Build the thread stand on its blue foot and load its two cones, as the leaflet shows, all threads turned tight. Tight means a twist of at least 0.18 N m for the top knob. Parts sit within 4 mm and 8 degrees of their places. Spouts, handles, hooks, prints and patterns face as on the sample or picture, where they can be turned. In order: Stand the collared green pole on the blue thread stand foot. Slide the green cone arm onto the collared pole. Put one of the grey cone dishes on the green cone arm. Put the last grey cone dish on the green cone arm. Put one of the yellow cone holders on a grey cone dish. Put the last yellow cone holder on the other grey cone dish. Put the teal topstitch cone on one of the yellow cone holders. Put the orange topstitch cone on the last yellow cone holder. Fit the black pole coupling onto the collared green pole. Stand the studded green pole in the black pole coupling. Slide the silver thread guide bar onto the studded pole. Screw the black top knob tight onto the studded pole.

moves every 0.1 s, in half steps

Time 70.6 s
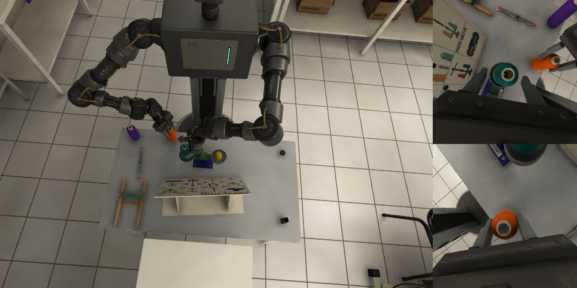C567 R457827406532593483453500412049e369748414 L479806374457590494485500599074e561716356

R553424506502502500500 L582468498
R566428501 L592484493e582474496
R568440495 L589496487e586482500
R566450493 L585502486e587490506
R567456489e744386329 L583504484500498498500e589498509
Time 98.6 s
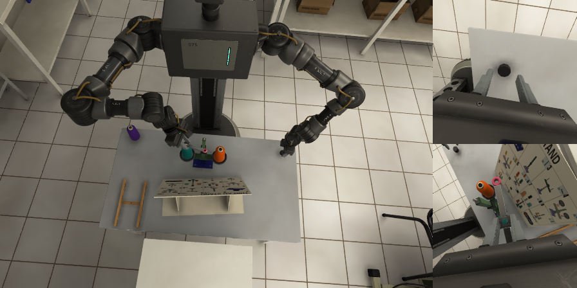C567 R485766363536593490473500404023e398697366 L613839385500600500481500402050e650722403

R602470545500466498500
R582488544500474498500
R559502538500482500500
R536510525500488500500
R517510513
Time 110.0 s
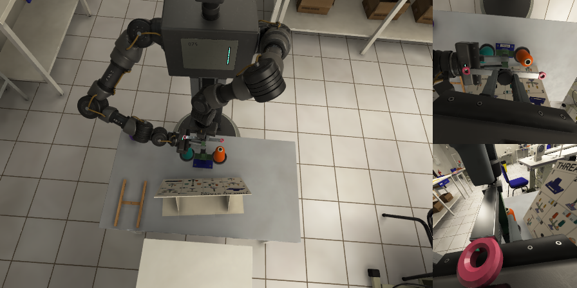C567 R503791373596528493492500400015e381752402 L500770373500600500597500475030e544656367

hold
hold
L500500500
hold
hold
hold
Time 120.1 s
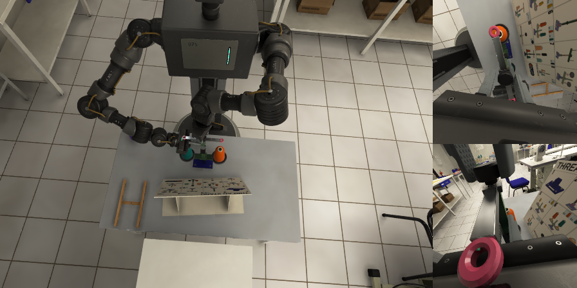C567 R502791372596527494493500400015e381752401 L500770373500600499459499409039e553675358

L500500502500386500500
L500500502502386500500
L500500500502390500500e502502500
L500498500500408500500e496484504
L500498500500432500488
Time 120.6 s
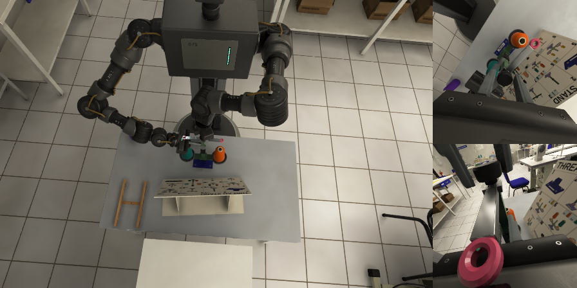C567 R502791372596527494493500400015e381752401 L500770373500600500545500411039e553676358

L500500500500464500500
L500502500500490500500
L502500500500522500500
L500500500500548500500e500488502
L500500500500580500500
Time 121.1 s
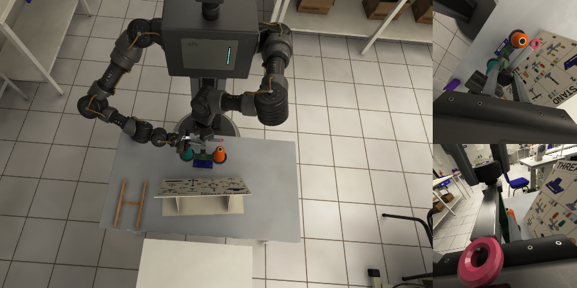C567 R502791372596527494493500400015e381752401 L500770373500600500535500406031e553675358

L500500500500598500500
L500500500500586500500
L500500500500562500500e494486504
L500500502498544500500
L500500502498540500500
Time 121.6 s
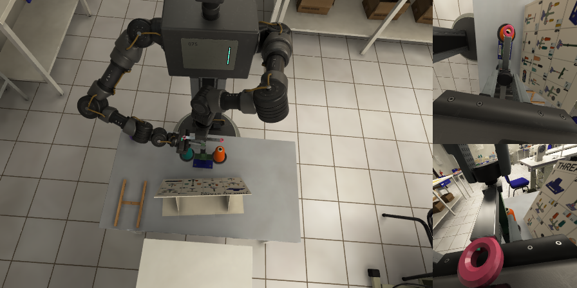C567 R502791373596527494493500400015e381752402 L500770373500600500475500403031e552672359

L500500502500538500500
L500500500500544500500
L500500500500570500500
L500500500500600500500e494484506
L500500502500614500500
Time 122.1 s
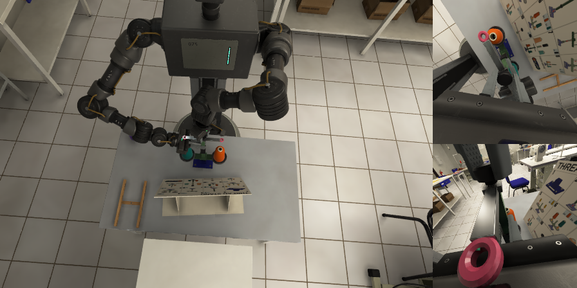C567 R502791373596527494493500400015e381752402 L500770373500600500432500427030e551670359

L500500502500620500500
L500500502500620500500e493480509
L500500502500622500500
L502500502500620500500
L502500502500620500500e491482509
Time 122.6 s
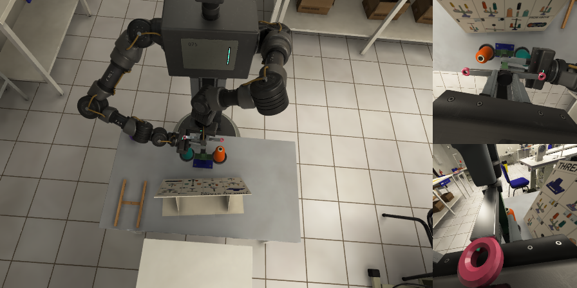C567 R502791373596528494494499400015e381752401 L500770373500600499402500522030e549665361

L502500502500620498500
L502500502500620498500
L502500502500620498500
L502500500500618500500e491480511
L504500500500620500500
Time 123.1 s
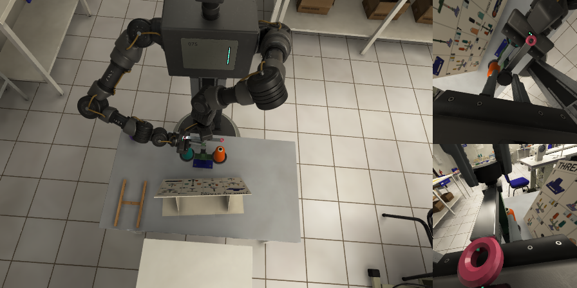C567 R503791373596528494493500400015e381752401 L500770373499600500479500598030e547661364

L504500500500620500500
L502500500498620498500
L502500500498620498500
L502500500498620500500e500498502
L502500500500620500500
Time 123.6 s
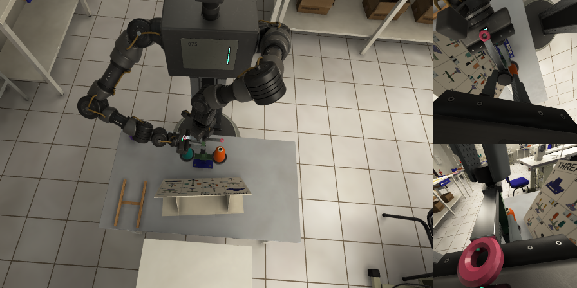C567 R502791372596528493493500400015e381752401 L500770373500600500574500567030e545658366

L504500498500620500500
L502500498500618500500
L502500500498620500500
L500500500498612500500
L500500500500576500500
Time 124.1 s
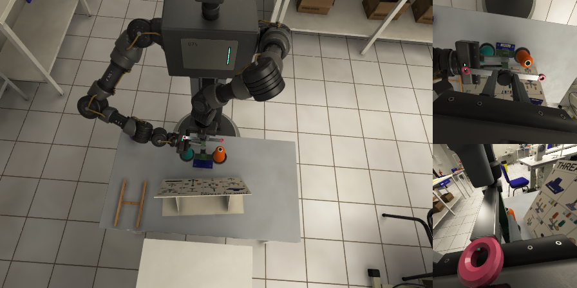C567 R502791372596528493493500400015e381752401 L500770373500600500597500475030e543656367

L502500500500534500500
L502500500500510500500
L502500500500504500500
L500500500500504500500
hold
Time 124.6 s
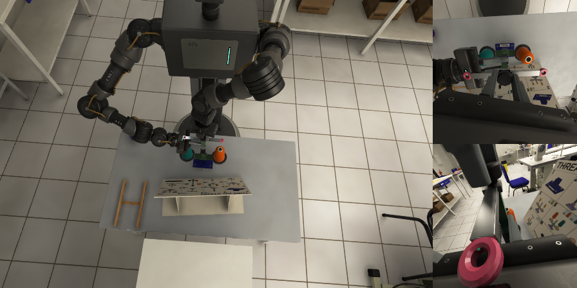C567 R502791372596528493493500400015e381752401 L500770373500600500594500465030e543655368

L500500500500502500500
hold
hold
L502500500500496500510
L502500500500486500509
L502500500500462500500e504500498
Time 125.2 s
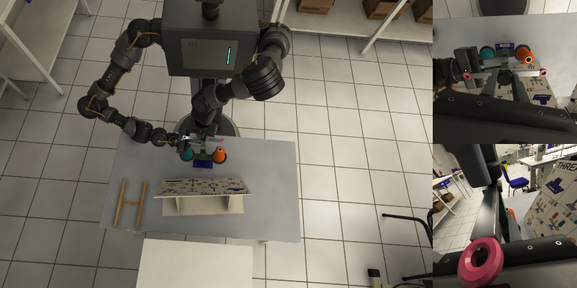C567 R502791372596528494493500400015e381752401 L500770373500600500595500468033e543655368

L500500500500436500500
L500500500500412500500
L500500500500396500500
L500500500500388500500e509512491
L500500500500386500500
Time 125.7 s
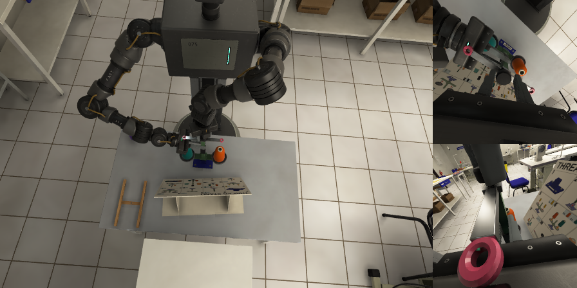C567 R502791372596528494493500400015e381752401 L500770373500600500591500542039e545658366

L500500500500386500500
L500500500500386502500
L500500500500384500500e509514491
L500500500500386500500
L500500500500386500500
